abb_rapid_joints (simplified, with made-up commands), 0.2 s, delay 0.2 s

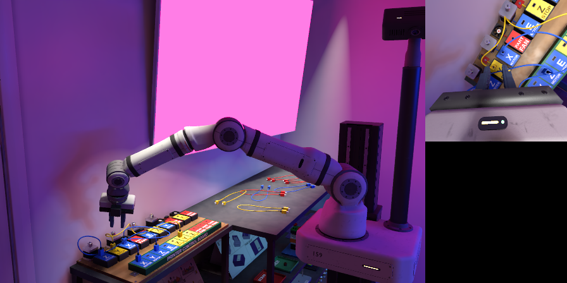R joints 58 61 55 -28 58 100, 381 -685 136, -26 -34 -90, -60 79 -12, 25. Torso joints 557. Base. Camera 1287 278 654, -83 -52 -18, -53 85 0
MoveAbsJ [58.1,61.3,54.7,-28.1,58.1,99.7], v10, fine, tool0;
g_MoveTo 24.6;
Set_torso [556.6];
Set_base [0.0,0.0,0.0];

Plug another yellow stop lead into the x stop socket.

MoveAbsJ [65.9,47.1,70.6,-7.5,55.0,84.2], v500, fine, tool0;
g_MoveTo 28.3;
